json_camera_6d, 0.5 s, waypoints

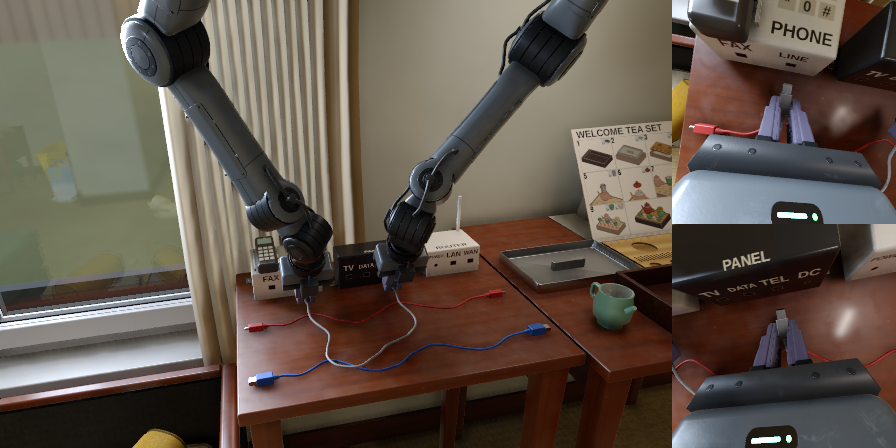R 119 123 1003, -7 59 80, 98 -11 16, 15. L -62 145 974, -7 59 81, 98 -11 16, 15. Base. Camera 545, -4 -92 -39
{"right": {"position": [0.119, 0.123, 1.003], "rotation": [-0.187, -0.800, 0.571, 0.980, -0.113, 0.164], "gripper": 0.015}, "left": {"position": [-0.062, 0.145, 0.974], "rotation": [-0.187, -0.802, 0.567, 0.980, -0.114, 0.162], "gripper": 0.015}, "base": [0.000, 0.000, 0.000]}

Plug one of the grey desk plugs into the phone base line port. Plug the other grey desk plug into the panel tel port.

{"right": {"position": [0.113, 0.111, 1.028], "rotation": [-0.194, -0.745, 0.638, 0.980, -0.116, 0.163], "gripper": 0.000}, "left": {"position": [-0.067, 0.132, 0.997], "rotation": [-0.192, -0.710, 0.678, 0.980, -0.109, 0.164], "gripper": 0.000}, "base": [0.000, 0.000, 0.000]}
